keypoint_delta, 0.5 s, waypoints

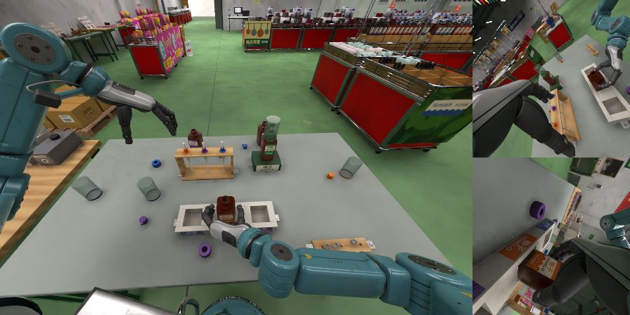R -33 451 232, -4 41 91, -100 3 -5, 68, tips 15 5 124, 23 88 126, 6 88 125. L -226 252 343, 0 100 -1, -92 0 -40, 96, tips 15 9 124, 24 -100 125, 6 -103 125. Base. Head 12 45. Camera 1341, 0 70 71, 100 0 0

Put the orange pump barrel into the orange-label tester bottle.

R504424501496509496505505498t500500500i500500500m500500500 L522542570545501513456501490t500476501i500525500m500524500 B500500500
